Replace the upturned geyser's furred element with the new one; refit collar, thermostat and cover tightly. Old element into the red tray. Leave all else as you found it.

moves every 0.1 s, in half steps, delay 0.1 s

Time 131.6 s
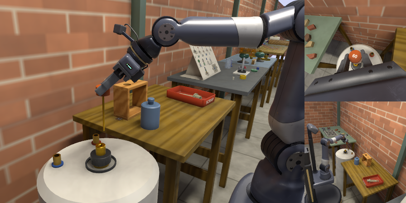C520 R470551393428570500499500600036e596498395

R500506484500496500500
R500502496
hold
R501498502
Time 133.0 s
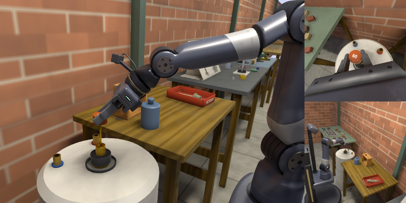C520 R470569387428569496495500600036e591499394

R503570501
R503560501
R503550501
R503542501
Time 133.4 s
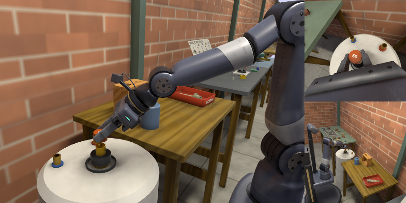C520 R470581387428569496495500600036e586500394

R503530501
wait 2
R503520501
R503524501
hold
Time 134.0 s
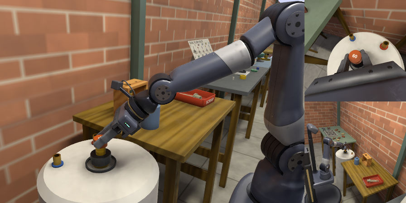C520 R470585387428569496495500600036e584501394

hold
R503512501500500496524
R503502501
R503498501
R501492502
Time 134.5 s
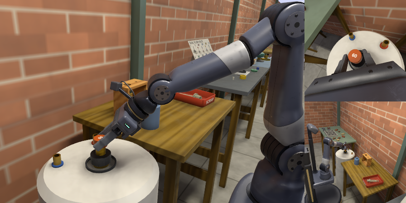C520 R470585387429570496495500600051e584501394

hold
hold
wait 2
R531470503500500500540
R560444510499502498540
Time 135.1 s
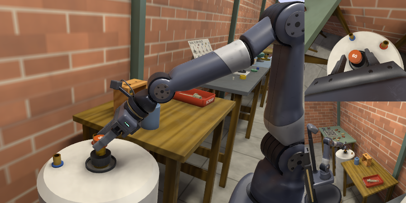C520 R470585387429570496495500600060e585501394

R570444532499508498540
R563464557499512498539
R553480576500516500500
R546492589502520499500
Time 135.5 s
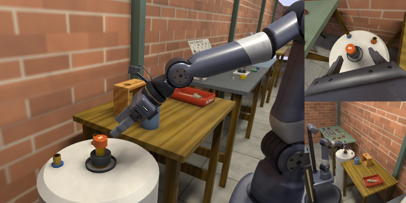C520 R483575394429571499500501600087e601498395

R545498594501524497500
R545498594501524497500
R545496594502524499500
R545498594500526500500
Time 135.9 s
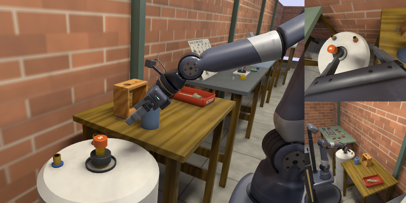C520 R493573413431571510515501599108e610498395

R545498594499528498500
R547496593501526497500
R547496593502526499500
R547498593502528499500
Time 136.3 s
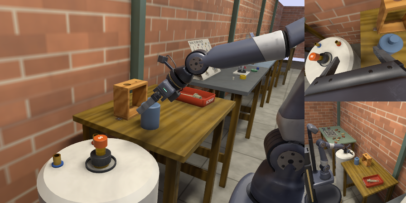C520 R502573433435572523534501594108e614498393

R546498596499528498500
R543498590499526498500
R531498565502518499500
R519498540502510499500
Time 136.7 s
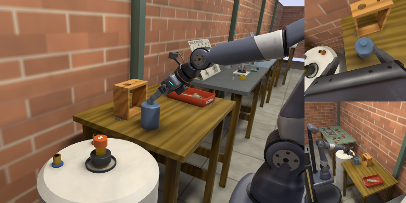C520 R512572453441573535551501586108e613498392

R511498519500506500500
R504500507
R502500504
hold
